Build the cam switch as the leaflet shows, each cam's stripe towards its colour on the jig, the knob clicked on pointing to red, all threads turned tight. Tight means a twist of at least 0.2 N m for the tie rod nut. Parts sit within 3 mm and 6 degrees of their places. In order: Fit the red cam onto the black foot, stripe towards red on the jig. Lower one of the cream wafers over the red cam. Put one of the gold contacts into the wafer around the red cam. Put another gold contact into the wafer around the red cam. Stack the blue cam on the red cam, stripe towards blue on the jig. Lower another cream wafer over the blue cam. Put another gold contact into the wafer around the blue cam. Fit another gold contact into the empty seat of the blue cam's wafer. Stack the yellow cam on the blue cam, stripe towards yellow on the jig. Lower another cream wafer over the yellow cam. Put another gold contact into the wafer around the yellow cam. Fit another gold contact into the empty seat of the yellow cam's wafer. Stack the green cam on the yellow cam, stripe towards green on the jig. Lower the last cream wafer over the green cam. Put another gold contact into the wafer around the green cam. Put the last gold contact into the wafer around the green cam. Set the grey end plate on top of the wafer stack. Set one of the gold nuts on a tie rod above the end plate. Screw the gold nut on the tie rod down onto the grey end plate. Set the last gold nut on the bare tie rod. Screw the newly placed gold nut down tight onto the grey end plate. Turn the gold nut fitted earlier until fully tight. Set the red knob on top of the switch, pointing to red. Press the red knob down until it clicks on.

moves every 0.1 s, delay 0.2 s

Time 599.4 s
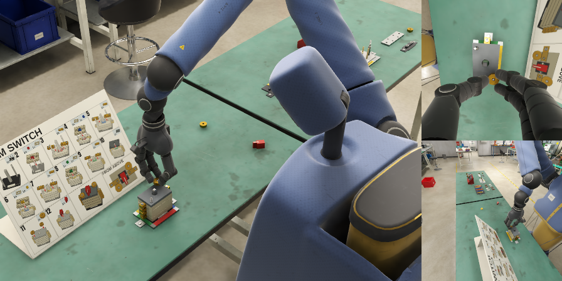C538 R461782567500600500427500569008t500484676i515515678m485516678e541635615

R499500499501548500500t500499501m500499501e498512510
R499500499501550500500t500501500i500499500m500499500
R499501498500550500500t500505498i500497499m500498499e497512510
R499501498500550500500
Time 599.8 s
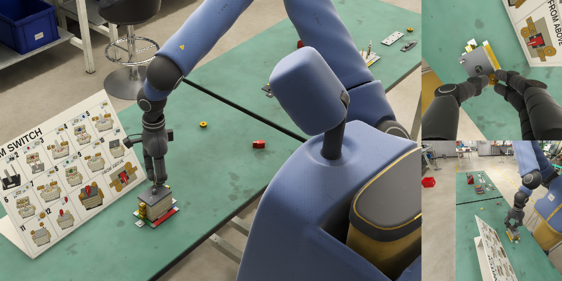C538 R461782567500600500480500598009t500483676i515515677m485515678e541639619

R499500499500550499500m500497499
R499501499500550499500e497513510
R499501499500550500500
R499500500500550500500
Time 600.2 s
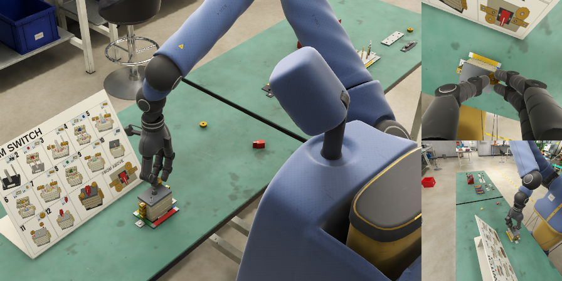C538 R461783567500600500551500586007t500485675i515514677m485514677e540643623

R500501500500550500500e498513510
R500501500500550499500
R500501499500550499500
R500501500501550499500t500504499i500496499m500497499e498512509
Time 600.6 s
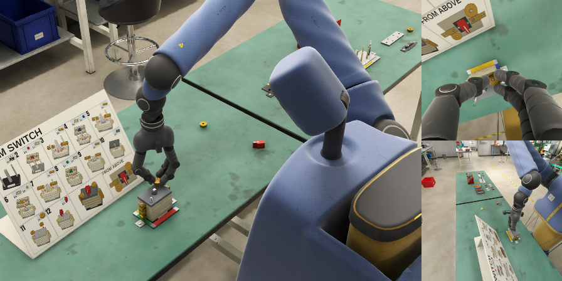C538 R460782568500600500596500529005t500486675i515513677m485514677e540648627

R500501500501550500500
R501501499500550500500t500506499i500495499m500496499e499512509
R501501500500549500500t500505498m500496498
R501502500500549499500t500504499i500496499m500497499
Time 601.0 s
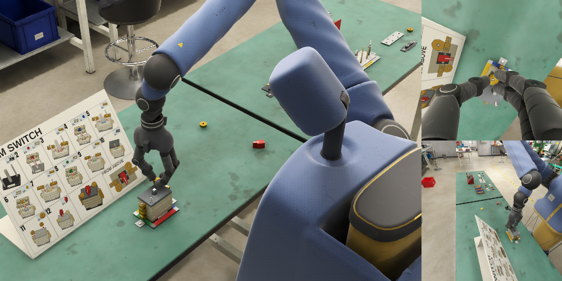C538 R460782568500600500590500457004t500486675i515513677m485514677e539653630

R501502499500550499500t500501500i500498499m500498499e498513508
R501502499500550499500t500498502m500499500
R501502499500549500500t500497502i500499500e499512508
R501502499500549500500t500496502i500501500m500501500
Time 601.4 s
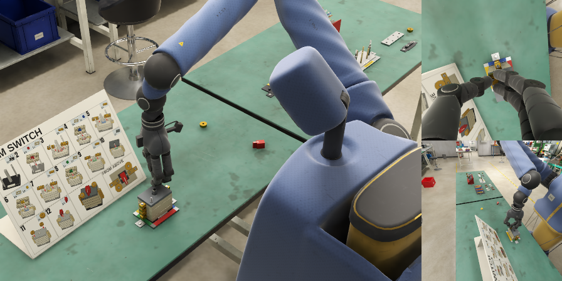C538 R461782568500600500538500408001t500490674i515512677m485514677e539657633

R501502499500548500500m500499500
R501502499500548499500t500495502e499512507
R501502498500548499500m500500501
R501502498500548500500t500496502e499512507
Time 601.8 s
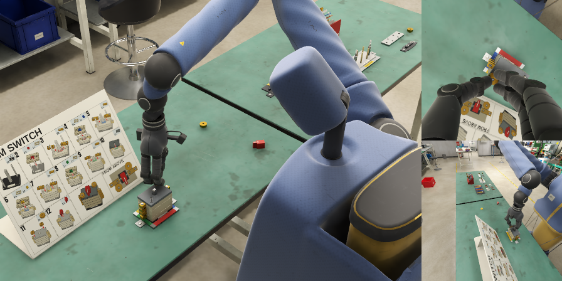C538 R461782568500600500468500405001t500490674i515513677m485514677e539661636

R501502498500548500500t500495502
R502502498500548500500i500501501e499512507
R501503498500548500500
R501503498500547500500e499511506
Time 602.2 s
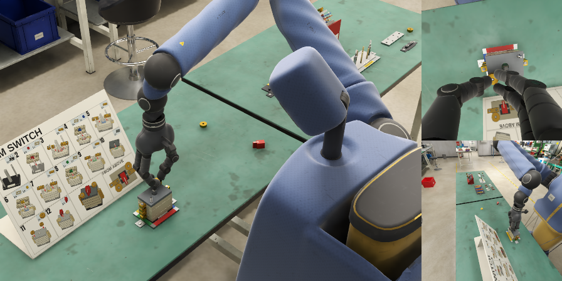C538 R461782568500600500414500449002t500489674i515513677m485514678e538665638

R501502497500546500500e499508504
R501503498500536500500i500501500e500500500
R501503498500518500500
hold
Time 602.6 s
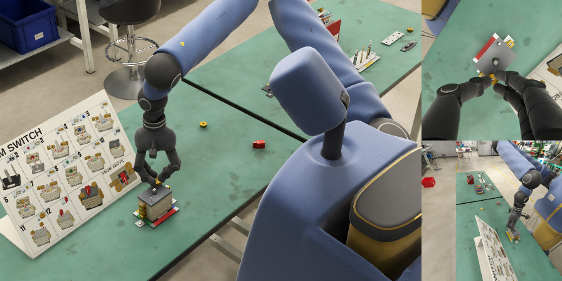C538 R461782568500600500401500514002t500489674i515513678m485514678e538668639

hold
R501499499
R501496499500497500500t500495502i500501500m500501499
R500497499500481499500t500495502i500502501m500502500e502496499
